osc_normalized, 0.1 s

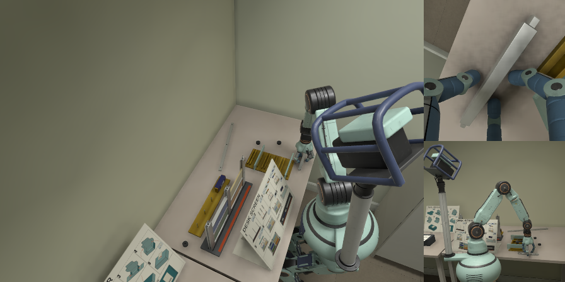R 72 -385 15, -3 1 -100, 98 -18 -3, 39, tips 0 -28 147, 24 14 146, -24 13 146. Base. Camera 213 721 1266, 24 -65 -72, -96 -27 -8

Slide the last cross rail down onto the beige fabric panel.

[0.002, -0.002, -0.002, 0.000, 0.000, 0.000, 0.63, 0.000, 0.081, 0.000, -0.060, -0.035, 0.003, 0.064, -0.034, 0.004, 0.000, 0.000, 0.000]
